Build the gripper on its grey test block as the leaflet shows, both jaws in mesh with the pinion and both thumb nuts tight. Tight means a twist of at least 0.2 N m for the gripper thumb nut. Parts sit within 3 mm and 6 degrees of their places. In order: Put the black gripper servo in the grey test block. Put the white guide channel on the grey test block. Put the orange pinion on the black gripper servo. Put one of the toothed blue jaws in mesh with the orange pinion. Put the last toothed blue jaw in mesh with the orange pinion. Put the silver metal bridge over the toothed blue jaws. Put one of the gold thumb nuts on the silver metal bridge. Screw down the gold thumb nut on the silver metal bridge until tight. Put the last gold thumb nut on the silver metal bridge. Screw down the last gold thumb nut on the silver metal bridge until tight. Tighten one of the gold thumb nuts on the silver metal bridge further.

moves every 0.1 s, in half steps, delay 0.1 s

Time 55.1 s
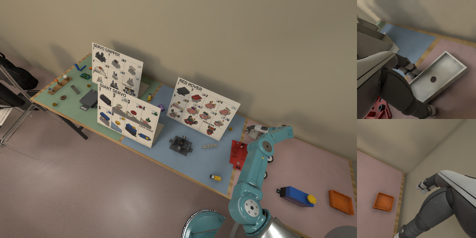C559 R737632222500600500574500567096t515488623i521606624m504606625e725625146 L658733361500600500580500440068t515495624i524412625m506412625e617669309

Lt500496500i500505500m500505500
Lt500496500i500505500m500505500
Lt500496500i500505500m500505500
Lt500496500i500505500m500505500
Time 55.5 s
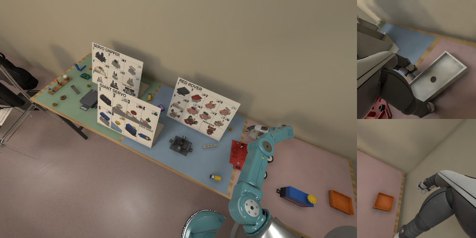C559 R737632222500600500574500567096t515488623i521606624m504606625e725625146 L658733361500600500580500440058t516491624i524418625m506417625e617669309

Lt500496500i500505500m500505500
Lt499500500i501500500m500505500
Lt500501500i500499500m500505500
Lt500496500i500502500m500501500
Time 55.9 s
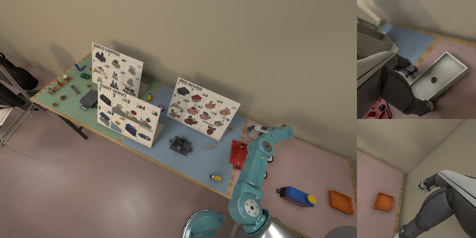C559 R737632222500600500574500567096t515488623i521606624m504606625e725625146 L658733361500600500580500440054t515490624i524420625m506421625e617669309

Lt501488499i499505499m500503499
Lt501482498i499508499m500505498
Lt501483498m500506498
L500492500t501483498i499509499m500508498
L500474500
L500450500
